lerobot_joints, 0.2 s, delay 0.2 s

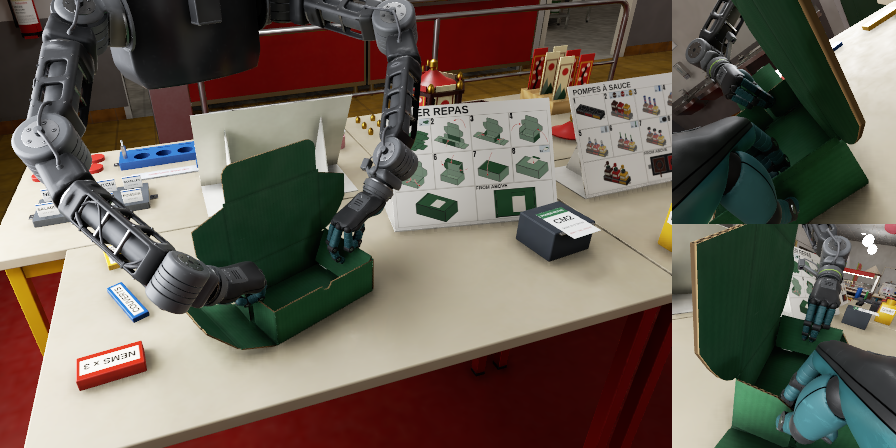R joints 54 34 -70 50 120 -82 -79, 522 -213 857, -38 18 -91, 6 98 17, 0, tips 11 45 123, 19 57 127, 5 56 126, -9 31 75. L joints 84 24 -124 73 -27 31 95, 539 31 859, 0 -11 -99, -1 99 -11, 17, tips 16 -34 123, 24 -66 125, 7 -66 125, -10 -41 62. Torso joints 422. Base. Camera 1238 -548 1474, -67 53 -51, 63 77 -3
{"right_j1.pos": 54.3, "right_j2.pos": 33.9, "right_j3.pos": -70.1, "right_j4.pos": 50.2, "right_j5.pos": 119.9, "right_j6.pos": -81.8, "right_j7.pos": -78.7, "right_grip.pos": 0, "right_thumb_x.pos": 11.2, "right_thumb_y.pos": 44.6, "right_thumb_z.pos": 122.8, "right_index_x.pos": 18.7, "right_index_y.pos": 56.8, "right_index_z.pos": 126.9, "right_middle_x.pos": 4.8, "right_middle_y.pos": 55.8, "right_middle_z.pos": 125.9, "right_ring_x.pos": -9.2, "right_ring_y.pos": 30.8, "right_ring_z.pos": 75.0, "left_j1.pos": 83.8, "left_j2.pos": 23.7, "left_j3.pos": -123.6, "left_j4.pos": 73.4, "left_j5.pos": -27.0, "left_j6.pos": 31.1, "left_j7.pos": 95.0, "left_grip.pos": 18, "left_thumb_x.pos": 15.7, "left_thumb_y.pos": -34.0, "left_thumb_z.pos": 122.5, "left_index_x.pos": 23.5, "left_index_y.pos": -66.3, "left_index_z.pos": 124.7, "left_middle_x.pos": 6.5, "left_middle_y.pos": -66.5, "left_middle_z.pos": 124.9, "left_ring_x.pos": -10.2, "left_ring_y.pos": -41.0, "left_ring_z.pos": 61.9, "t1.pos": 422.4, "forward.pos": 0.0, "left.pos": 0.0, "turn_left.pos": 0.0}

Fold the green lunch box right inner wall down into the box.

{"right_j1.pos": 54.3, "right_j2.pos": 33.1, "right_j3.pos": -70.5, "right_j4.pos": 48.7, "right_j5.pos": 119.7, "right_j6.pos": -82.5, "right_j7.pos": -78.7, "right_grip.pos": 0, "right_thumb_x.pos": 10.7, "right_thumb_y.pos": 72.0, "right_thumb_z.pos": 107.9, "right_index_x.pos": 19.3, "right_index_y.pos": 40.9, "right_index_z.pos": 121.1, "right_middle_x.pos": 5.0, "right_middle_y.pos": 43.3, "right_middle_z.pos": 119.7, "right_ring_x.pos": -8.9, "right_ring_y.pos": 31.5, "right_ring_z.pos": 76.5, "left_j1.pos": 70.8, "left_j2.pos": 30.2, "left_j3.pos": -108.2, "left_j4.pos": 69.5, "left_j5.pos": -20.1, "left_j6.pos": 38.2, "left_j7.pos": 77.8, "left_grip.pos": 1, "left_thumb_x.pos": 16.5, "left_thumb_y.pos": -45.6, "left_thumb_z.pos": 119.1, "left_index_x.pos": 22.3, "left_index_y.pos": -57.2, "left_index_z.pos": 123.0, "left_middle_x.pos": 5.7, "left_middle_y.pos": -57.7, "left_middle_z.pos": 122.3, "left_ring_x.pos": -10.2, "left_ring_y.pos": -41.5, "left_ring_z.pos": 58.9, "t1.pos": 422.0, "forward.pos": 0.1, "left.pos": 0.1, "turn_left.pos": 0.0}
